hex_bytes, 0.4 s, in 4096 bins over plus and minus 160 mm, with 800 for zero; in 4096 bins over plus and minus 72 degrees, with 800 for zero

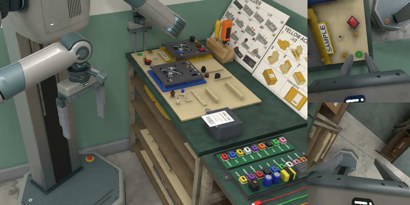R -206 728 940, 0 100 0, -64 0 -77, 128. L -68 983 1960, 0 100 0, -93 0 -37, 46. Base. Camera 1027, 1 57 82, 100 -1 0

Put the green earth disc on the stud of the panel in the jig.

8008008008008008000007F38118DF800800800A4B800800800
